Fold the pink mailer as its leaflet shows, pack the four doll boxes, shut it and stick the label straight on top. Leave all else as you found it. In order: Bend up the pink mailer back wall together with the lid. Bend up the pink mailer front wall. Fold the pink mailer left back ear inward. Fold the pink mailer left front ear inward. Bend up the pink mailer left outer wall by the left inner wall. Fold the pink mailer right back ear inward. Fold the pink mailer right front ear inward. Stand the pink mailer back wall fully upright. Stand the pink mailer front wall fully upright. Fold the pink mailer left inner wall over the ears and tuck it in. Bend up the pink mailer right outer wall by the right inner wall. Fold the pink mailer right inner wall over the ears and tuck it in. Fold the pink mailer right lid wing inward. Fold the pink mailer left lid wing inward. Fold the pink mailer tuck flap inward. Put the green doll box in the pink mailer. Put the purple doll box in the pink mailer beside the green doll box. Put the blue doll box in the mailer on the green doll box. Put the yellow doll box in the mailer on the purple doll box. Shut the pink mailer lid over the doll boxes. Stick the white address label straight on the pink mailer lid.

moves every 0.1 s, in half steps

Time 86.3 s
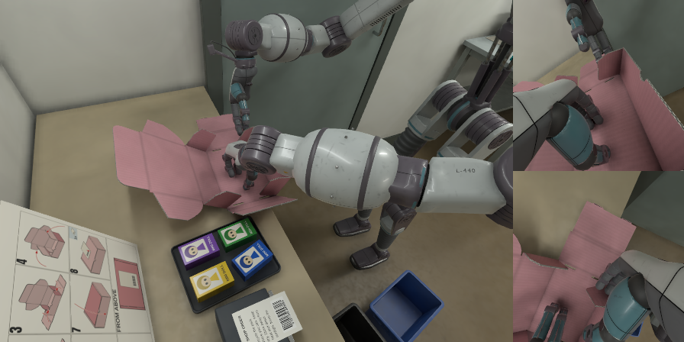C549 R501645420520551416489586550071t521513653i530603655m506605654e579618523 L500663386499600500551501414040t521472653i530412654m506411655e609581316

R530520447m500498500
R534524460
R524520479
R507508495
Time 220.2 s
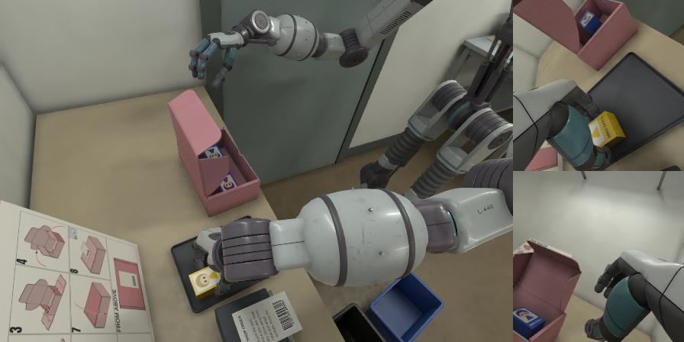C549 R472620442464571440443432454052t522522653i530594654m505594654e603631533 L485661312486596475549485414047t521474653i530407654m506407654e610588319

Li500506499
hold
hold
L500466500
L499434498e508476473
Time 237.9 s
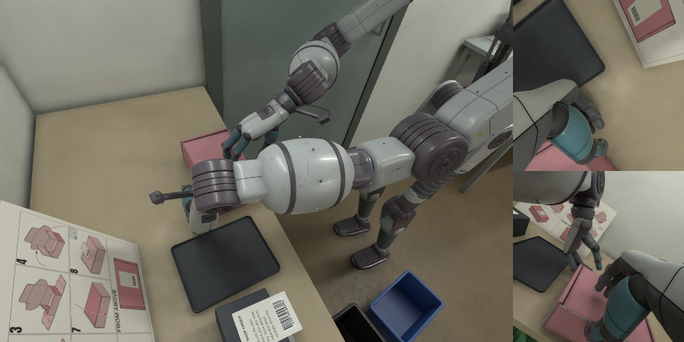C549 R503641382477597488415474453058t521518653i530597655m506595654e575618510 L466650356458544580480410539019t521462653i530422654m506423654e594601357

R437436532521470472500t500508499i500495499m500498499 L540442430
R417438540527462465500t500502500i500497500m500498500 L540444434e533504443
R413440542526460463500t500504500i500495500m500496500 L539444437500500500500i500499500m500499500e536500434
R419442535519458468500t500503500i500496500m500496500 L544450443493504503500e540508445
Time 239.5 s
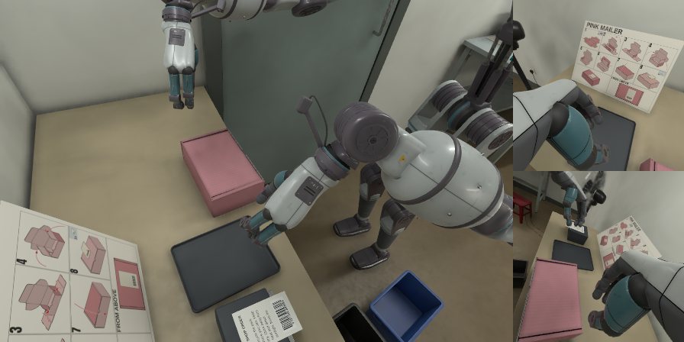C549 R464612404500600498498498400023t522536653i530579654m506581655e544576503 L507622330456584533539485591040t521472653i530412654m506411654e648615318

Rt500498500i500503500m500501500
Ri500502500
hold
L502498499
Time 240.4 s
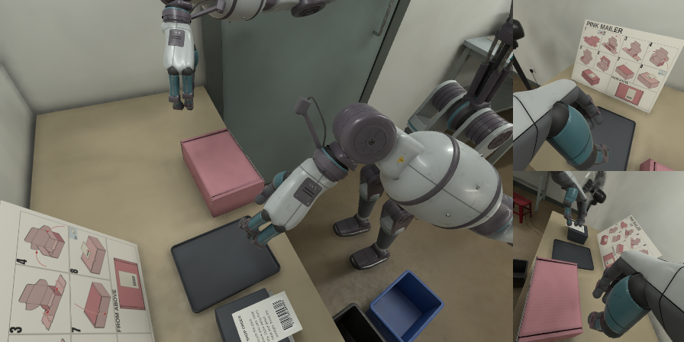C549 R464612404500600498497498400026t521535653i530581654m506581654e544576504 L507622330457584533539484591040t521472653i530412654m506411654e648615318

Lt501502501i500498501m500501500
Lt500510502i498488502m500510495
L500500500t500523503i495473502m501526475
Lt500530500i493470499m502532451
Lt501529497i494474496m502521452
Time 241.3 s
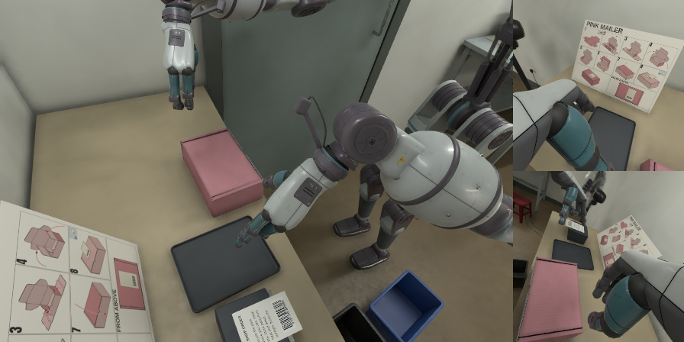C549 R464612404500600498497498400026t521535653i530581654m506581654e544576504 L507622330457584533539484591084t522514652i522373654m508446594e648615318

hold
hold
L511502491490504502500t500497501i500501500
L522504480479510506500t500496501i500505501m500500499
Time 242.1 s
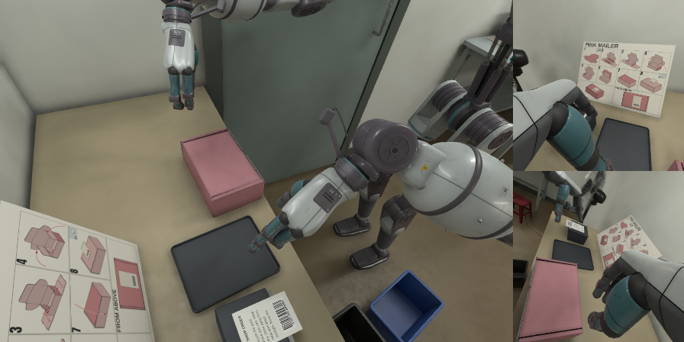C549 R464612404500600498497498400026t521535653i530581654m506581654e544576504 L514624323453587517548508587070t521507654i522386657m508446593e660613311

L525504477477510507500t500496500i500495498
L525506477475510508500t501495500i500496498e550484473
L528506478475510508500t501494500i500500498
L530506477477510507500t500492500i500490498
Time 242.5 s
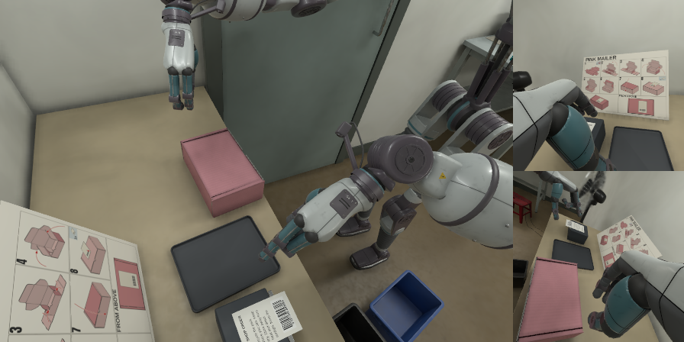C549 R464612404500600498497498400026t521535653i530581654m506581654e544576504 L520625317449586505553527580063t522499654i522386657m508446593e670610306

L527506476477512507500t500490500
L527506476474512506500t500495500i500502500m500500499
L527506476474510506500t500487500i500519502m500500496
L527506476477510507500t500501500i500498499m501500500
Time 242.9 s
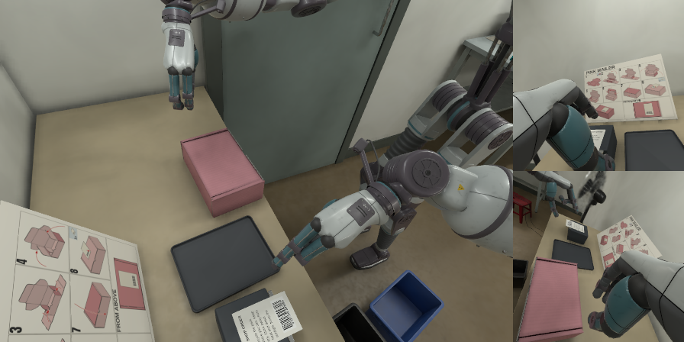C549 R464612404500600498497498400026t521535653i530581654m506581654e544576504 L525626312445583493558544569047t522488654i522395658m508446590e681606302

L527508476477510507500t500499500i500492497m500500502
L528508478477510507500t500499499i500492496
L528506478477510507500t500493499i500499497e545482488
L527506476475510508500t500490500e545480488
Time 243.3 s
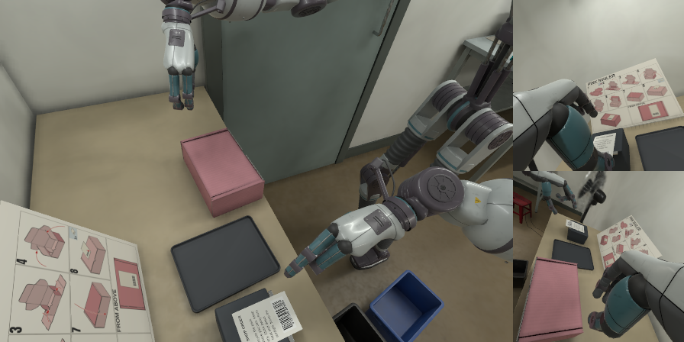C549 R464612404500600498497498400026t521535653i530581654m506581654e544576504 L531627306440578483560558555048t522485653i522388655m508446593e691603300

L527508476475510508500t499489500i499503499
L527510476477510507500t499490500i499507500
L527508476477512507500t500492500i500510500
L527508476475512508500t500493500i500511500
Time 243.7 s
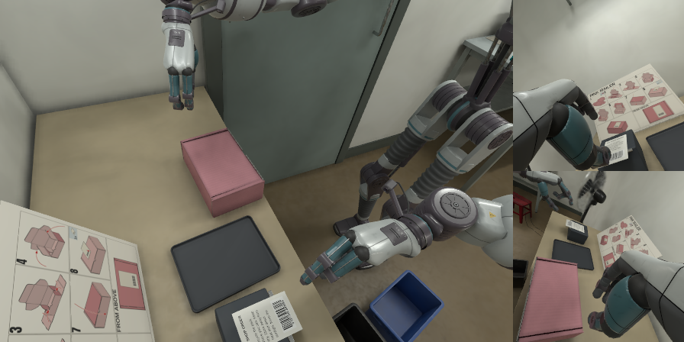C549 R464612404500600498497498400026t521535653i530581654m506581654e544576504 L537628301434571475560570539032t521473653i521397655m508446593e700600299

L527508476475510508500t500493500i500511500
L526510479477508507500t500494500i500511500
L516506487486506503500t500499500i501511500
Lt500498500i501511500
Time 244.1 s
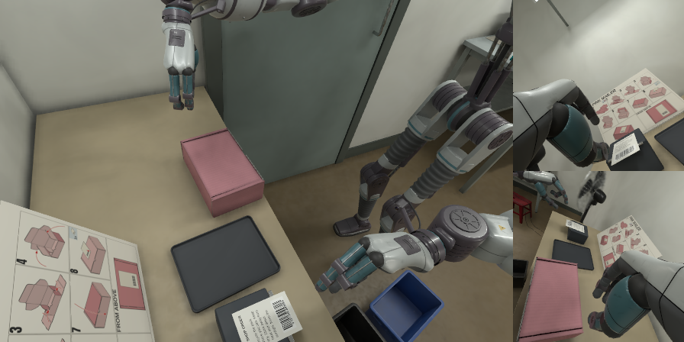C549 R464612404500600498497498400026t521535653i530581654m506581654e544576504 L541629297430564469559577525020t521468653i522410655m508446593e708600301

Lt500499500i500502500
Lt501488497i501510498m500500497
Lt500499500i500502500m500499500
Li500503501m500500501
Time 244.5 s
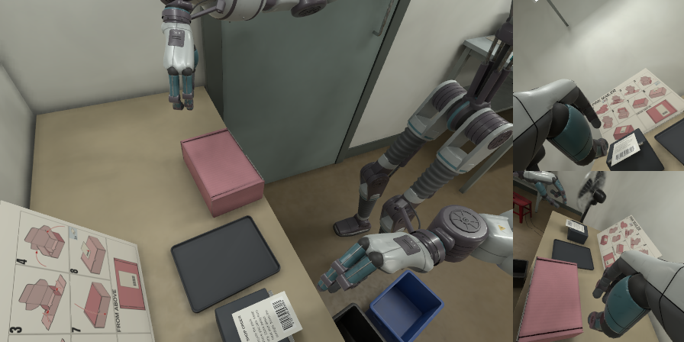C549 R464612404500600498497498400026t521535653i530581654m506581654e544576504 L541629297430564469559577526011t521463652i523417654m508446592e707600301

Lt501496499i501506499m501500500
L495518498499500503500t500502500i500501500m500500501e497520514
L486548497495500509500i500499500e494562548
L480572499495500513500e489592580
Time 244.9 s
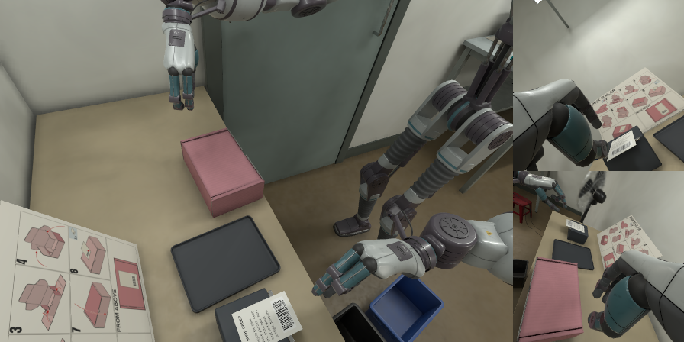C549 R464613404500600498497498400026t521535653i530581654m506581654e544577504 L539636296427561468556579524013t521465653i523418655m508446593e707606305

L478576500493500516500e487598594
L478562498495500513500e479578580
L477550496497500508500e471548551
L468526491
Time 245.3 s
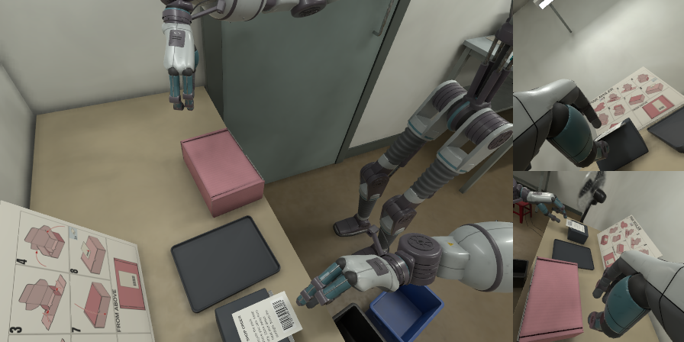C549 R464612404500600498497498400026t521535653i530581654m506581654e544577504 L533647295422553466549585521014t521466653i523418655m508446593e702622321

L463510485
L465508484500500500500
L465502484
L474500489
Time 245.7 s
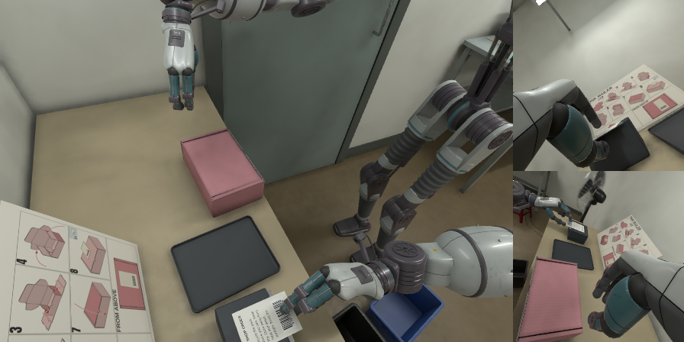C549 R464612404500600498497498400026t521535653i530581654m506581654e544576504 L525648292422553466548585521014t521466653i523418655m508446593e694624322

L487500495
R500500500
hold
Lt500499500i500502500
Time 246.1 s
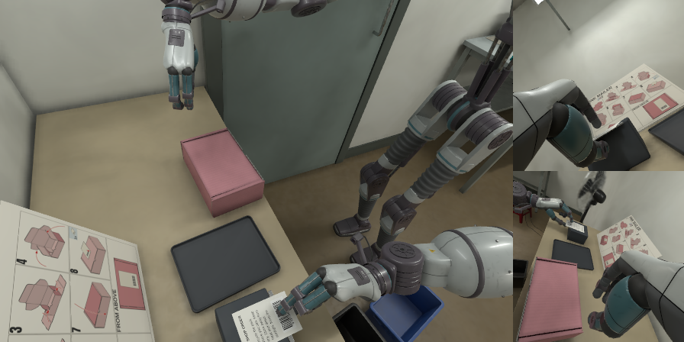C549 R463612404500600498497498400026t521535653i530581654m506581654e544576503 L525648291422553466549585521014t521466653i523418655m508446593e692624322

Lt500498500m500500499
Lt500500501i500501500
Lt500499500i500501500
Lt501495499i501505499m500500498
Lt500497500i500502500m500500501
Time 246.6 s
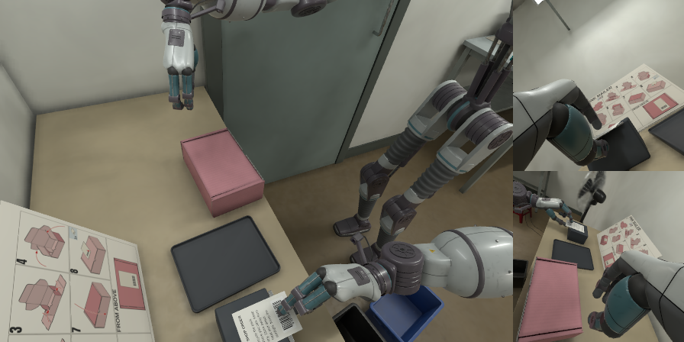C549 R463612404500600498497498400026t521535653i530581654m506581654e544576503 L525648291422553466549585521008t522462653i524422654m508446592e692624322

Lt500498500i500501500m500500501
Lt500495499i500505499m500500498
Lt500501500i500499500m500500501
Lt500497499i500503499m500500499
Lt500502501i500498501m500500502
Li500498501
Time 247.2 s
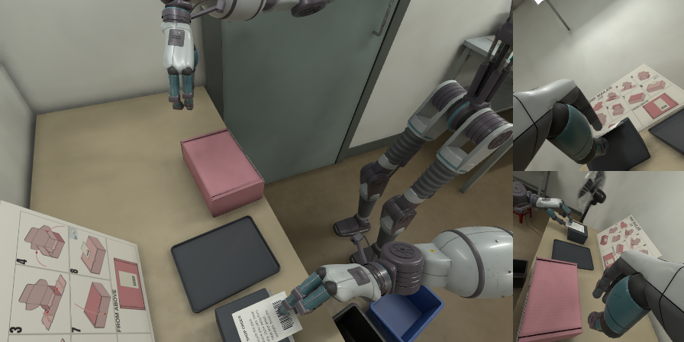C549 R463612404500600498497498400026t521535653i530581654m506581654e544576503 L525648291422553466549585521007t522461653i524422655m508446593e692624322

Lt500497500i500502500m500500499
Lt500499500i499500500m500499500
Lt500498500i500503500m500500501
Lt500498500i500502500m500501500
Lt500500501i500500501m500501500
Lt499500500i500501500
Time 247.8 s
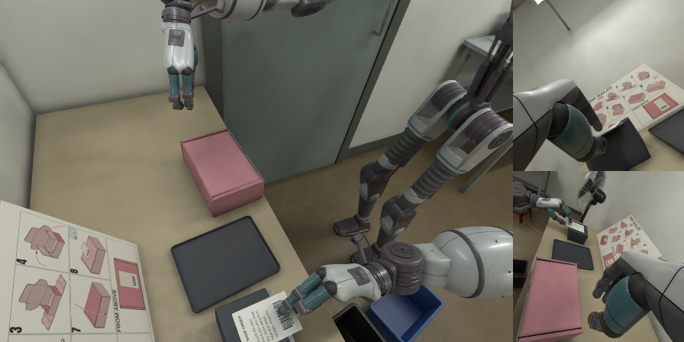C549 R463612404500600498497498400026t521535653i530581654m506581654e544576503 L525648291422553466549585521002t522458653i524425655m509446593e692624322

Lt500496499i501505499m500500499
Lt500498500i501503500m500499500
Lt500498500i500502500
Lt500494498i500505498m500500498
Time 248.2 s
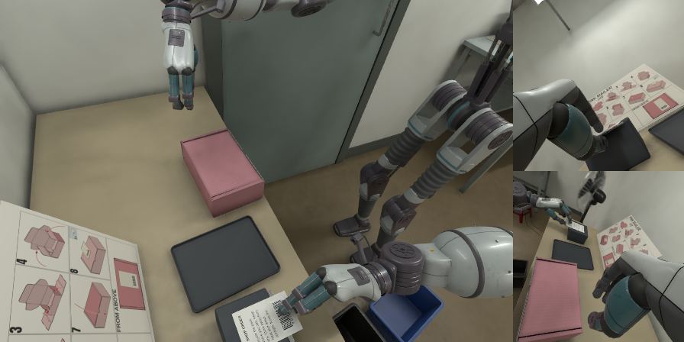C549 R463612404500600498497498400026t521535653i530581654m506581654e544576503 L525648291422553466549585521000t522456653i524428655m509446592e692624322

Lt500499500i500502500m500500501
Li500501500m500500501
Lt500497499i500504499m500500499
Lt501491497i502509497m500501496
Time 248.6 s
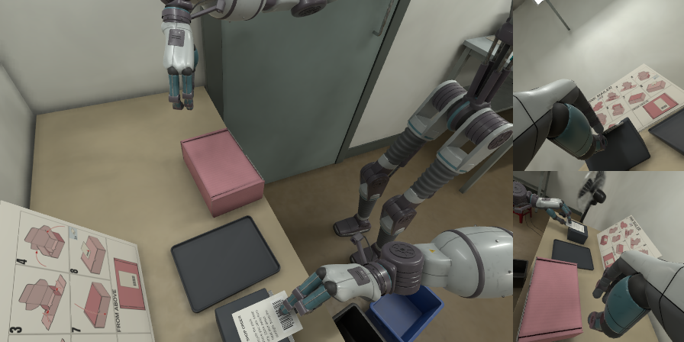C549 R463612404500600498497498400026t521535653i530581654m506581654e544576503 L525648291422553466549585521000t522454653i525431654m509446592e692624322

Lt501490497i502509497
Lm500500496
Lt501494498i501509497m500500496
Lm500500496
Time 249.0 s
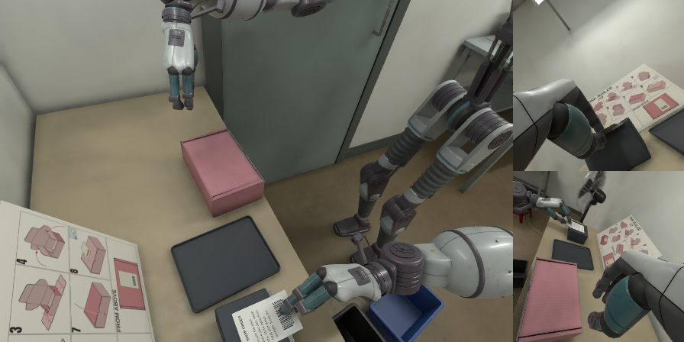C549 R463612404500600498497498400026t521535653i530581654m506581654e544576503 L525648291422553466548585521000t522451652i525432654m509446587e692624322

Lm500500496
Lm500500496
Lm500500496
L501496502m500500497
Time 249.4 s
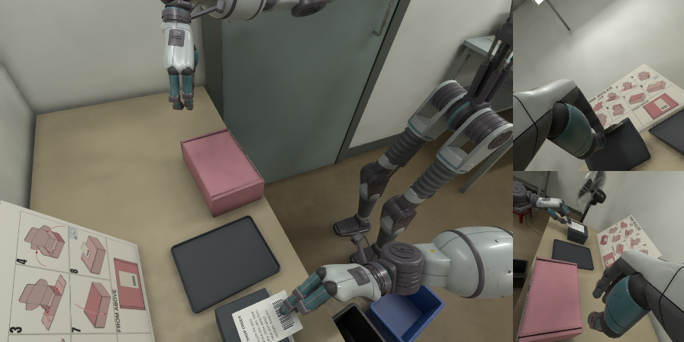C549 R463612404500600498497498400026t521535653i530581654m506581654e544576503 L525648291422553466548585521000t522451651i525432654m509446582e692624322

L501488502m500499497
L503476501
L503462501m500498499
L503450503e510482477
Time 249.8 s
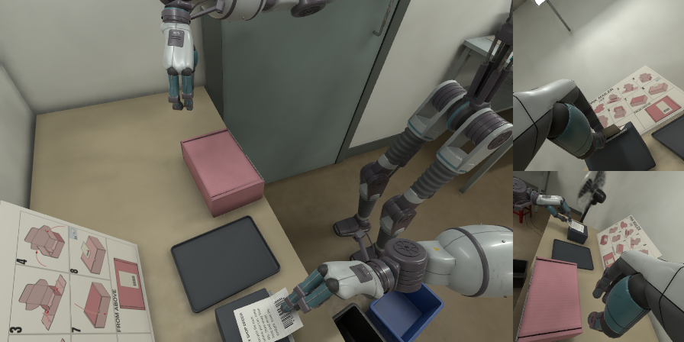C549 R463612404500600498497498400026t521535653i530581654m506581654e544576503 L525644292422553466549585521000t522450651i525434653m509445579e693623321

L505440502e510472466
L504436500e510466461
L502432499e508462460
L503448501e504470468
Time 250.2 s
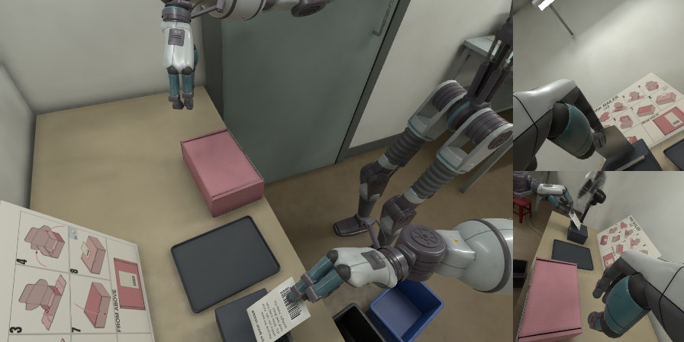C549 R463612404500600498497498400026t521535653i530581654m506581654e544576503 L526630292422553466549585521000t522450651i525434653m509444579e695616313

Le502486484
L500496500
hold
hold
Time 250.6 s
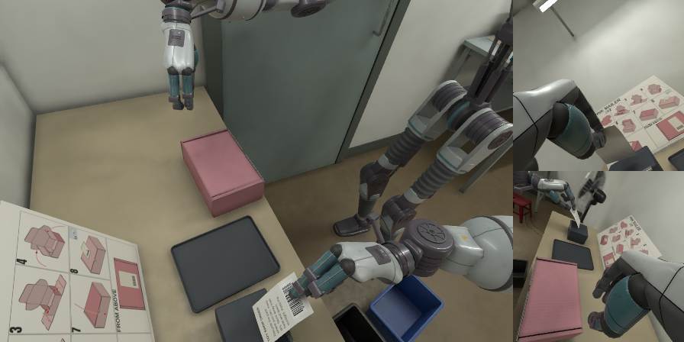C549 R463612404500600498497498400026t521535653i530581654m506581654e544576504 L526627292422553466549585521000t522450651i525434653m509444579e696614310

hold
hold
L501502502
hold
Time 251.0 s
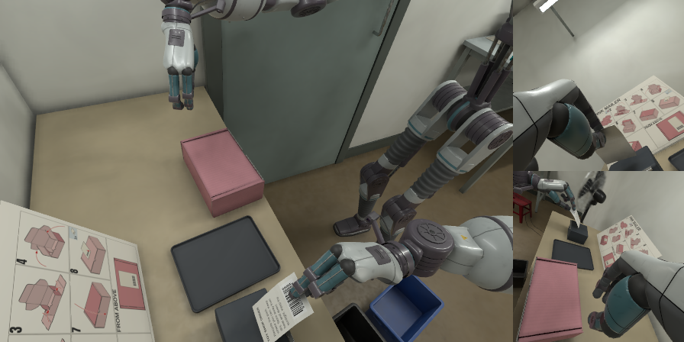C549 R463612404500600498497498400026t521535653i530581654m506581654e544576504 L526627292422553466549585521000t522450651i525434653m509444579e696615311

hold
hold
L488476522
L476454547
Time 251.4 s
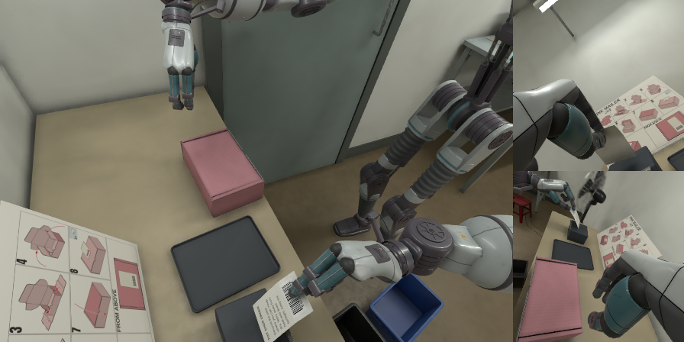C549 R464612404500600498497498400026t521535653i530581654m506581654e544577504 L525625294422553466549585521000t522450651i525434653m509444579e695614310

L470456570499498503500e467500498
L473476587
L472490596499498503500
L473494597499498503500e460542544
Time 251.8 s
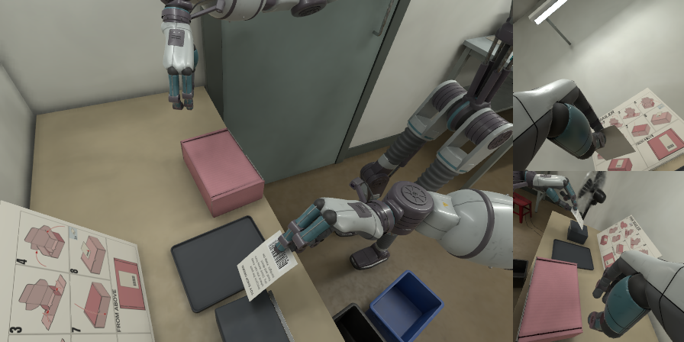C549 R463612404500600498497498400026t521535653i530581654m506581654e544576503 L519619311422552465547586521000t522450651i525434653m509444579e687618314

L472496600499498503500e458540545
L472492600499498503500e456540550
L472494602499498503500e456540557
L472494600499498503500e455538559
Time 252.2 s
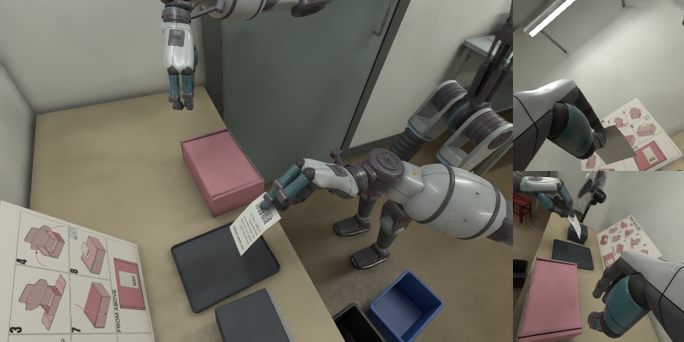C549 R463612404500600498497498400026t521535653i530581654m506581654e544576503 L513618333422550463545587521000t522450651i525434653m509444579e678627325

L474496599499498503500e454536562
L474496599499498503500e453534565
L472494600497498503500e454532568
L472494600497498503500e453528571
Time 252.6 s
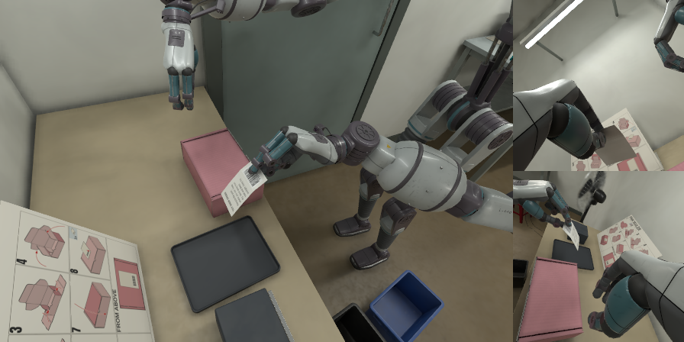C549 R463612404500600498497498400026t521535653i530581654m506581654e544576503 L507616354422548461543588521000t522450651i525434653m509444579e667634339

L474496599499498503500e453524571
L474496599499498503500e453522571
L472494600e454518573
L472494600499498503500e454514573
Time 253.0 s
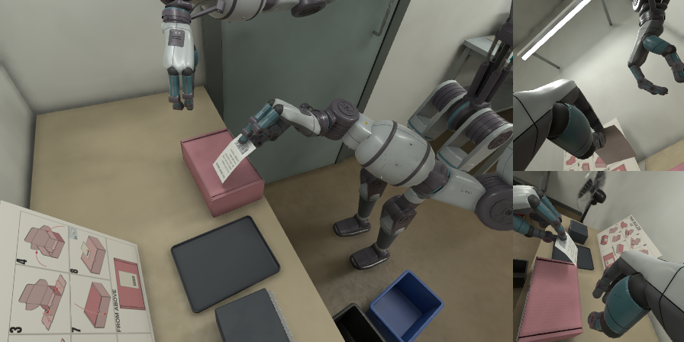C549 R463612404500600498497498400026t521535653i530581654m506581654e544576503 L500615379421546459541589521000t522450651i525434653m509444579e654640359

L474494599e452508567
L474500595499498503500e442496539
L475508577498498505500e449490523
L479522554496498506500e469494524
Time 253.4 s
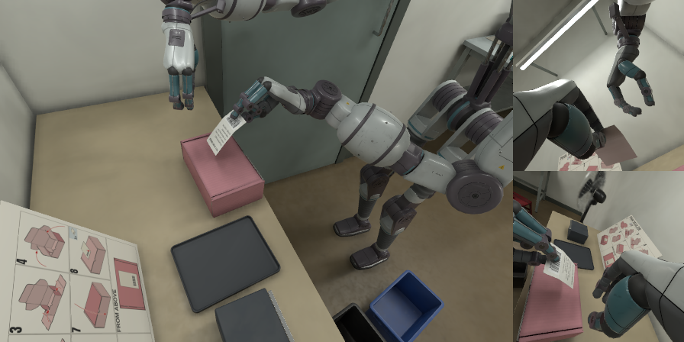C549 R463612404500600498497498400026t521535653i530581654m506581654e544576504 L495615396421543457538590521000t522450651i525434653m509444579e646639365

L485544526497500508500
L487552505496502510500
L492536497
L497512497
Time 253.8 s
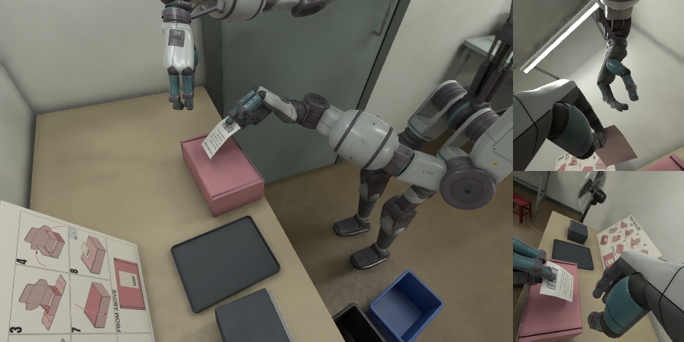C549 R463612404500600498497498400026t521535653i530581654m506581654e544576503 L492623399419537455533593518000t522450651i525434653m509444579e644639367

hold
hold
L491512495508496503500
L480522489516492508500
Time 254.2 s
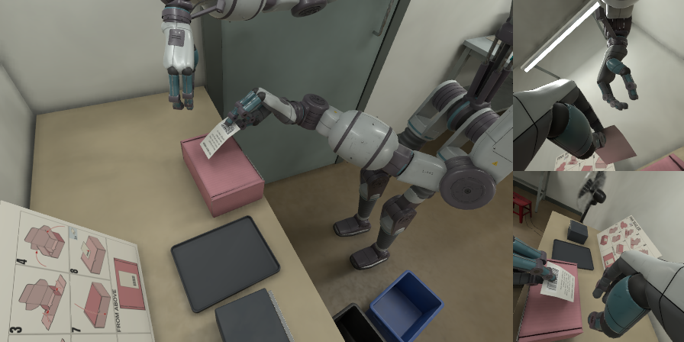C549 R464612404500600498497498400026t521535653i530581654m506581654e544576503 L491624398419538456532593520000t522450651i525434653m509444579e643639368

L476526488519492510500
L477524490516494508500
L487516495509496507500
L497506499503498503500
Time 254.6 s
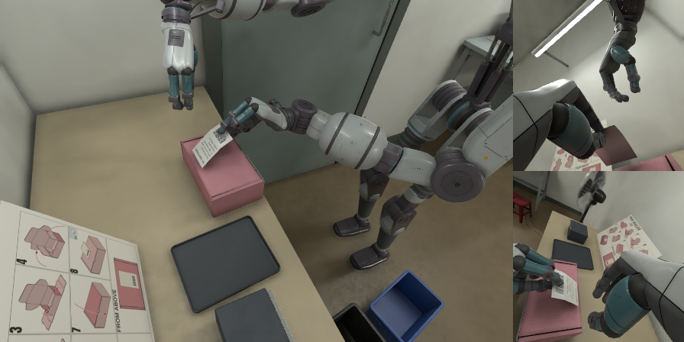C549 R463612404500600498497498400026t521535653i530581654m506581654e544576503 L487629396418537456524592532000t522450651i525434653m509444579e640638373

hold
L500500500
R501502497500498500500 L500502500
R507512486500492500500 L500514500
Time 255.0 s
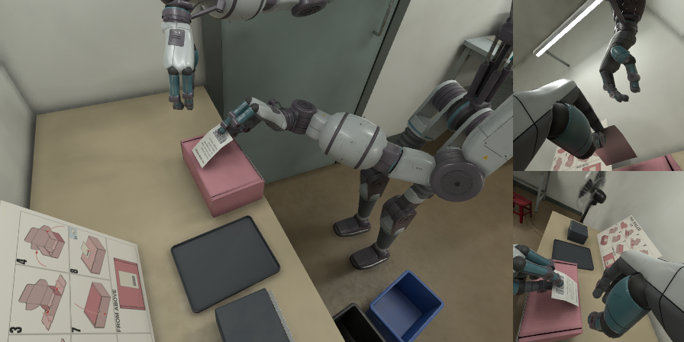C549 R464612404500600498498498400026t521535653i530581654m506581654e544576503 L487629396418537456524592532000t522450651i525434653m509444579e640638373

R514522475500486500500 L503524501502500499500
R518526469500482500500 L508528503
R518524469502482499500 L510526504
R518524469502482499500 L511526506
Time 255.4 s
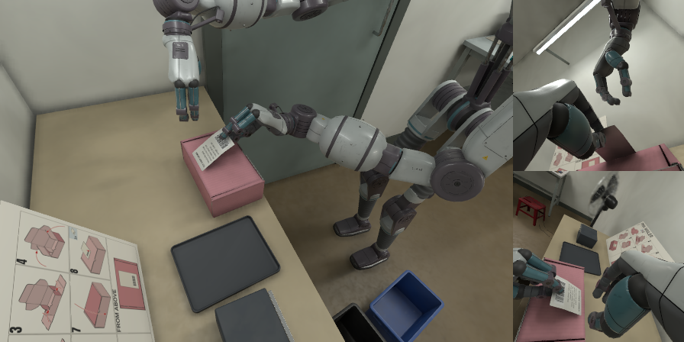C549 R467617398500600498510498401026t521535653i530581654m506581654e544577497 L488635397418538456524591533000t522450651i525434653m509444579e641639374

R518526469500482500500 L511524506
R518526469500482500500 L510524504
R518526469500482500500 L509522505
R517524467500482500500e499494466
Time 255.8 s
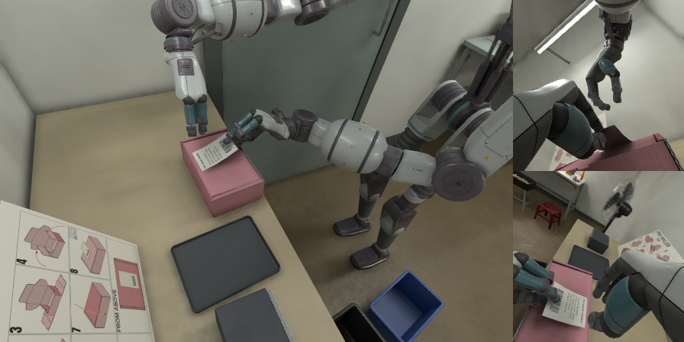C549 R471623391501600498524498403026t521535653i530581654m506581654e544578489 L491640398418537456524591533000t522450651i525434653m509444579e643640375

R516528470500482500500
R510544481
R504564494 L500502500
R501568502500500500500
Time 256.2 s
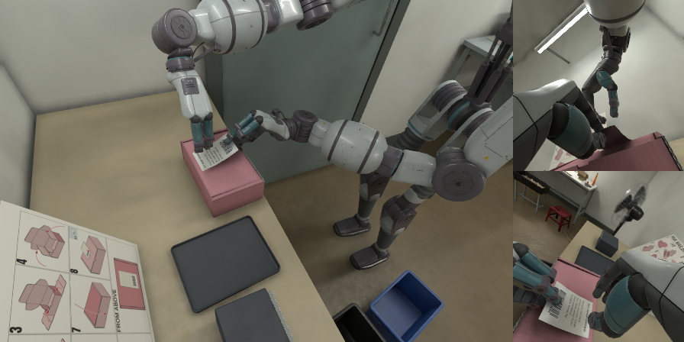C549 R473632387501600498531498405026t521535653i530581654m506581654e545579483 L491641398418538456524591533000t522450651i525434653m509444579e643640375

R498556501
R498544501
R502538499
R502534499
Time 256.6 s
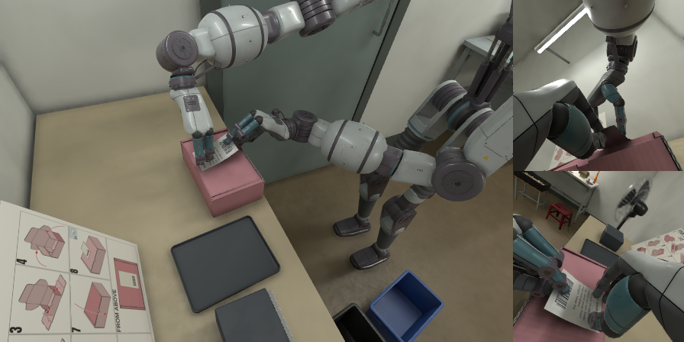C549 R473643387501600498532498405026t521535653i530581654m506581654e547582480 L491641398418538456524591533000t522450651i525434653m509444579e643640375

R500528500
R500518500
R501516502t499500501
Rt499499501i500501500 Lt501495499
